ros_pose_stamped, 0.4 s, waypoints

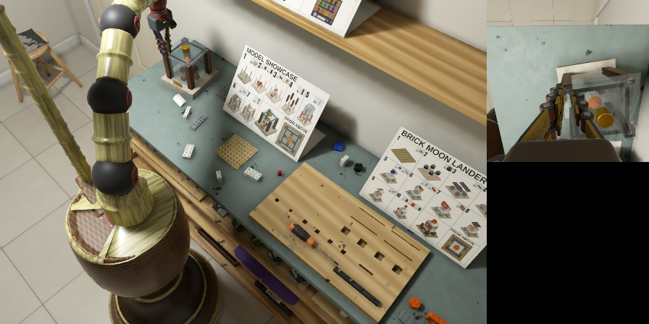R 522 561 190, -1 1 -100, 98 18 0, 15. Base. Camera -65 -753 1298, 35 47 -81, 79 -61 -1
pose: {position: {x: 0.5222, y: 0.5615, z: 0.1904}, orientation: {x: -0.640, y: -0.769, z: 0.000, w: 0.004}}
gripper: {position: 0.0148}
base: {forward: 0.0000, left: 0.0000, turn_left: 0.000}

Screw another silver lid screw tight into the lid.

pose: {position: {x: 0.5277, y: 0.5651, z: 0.1905}, orientation: {x: -0.199, y: -0.980, z: -0.001, w: -0.001}}
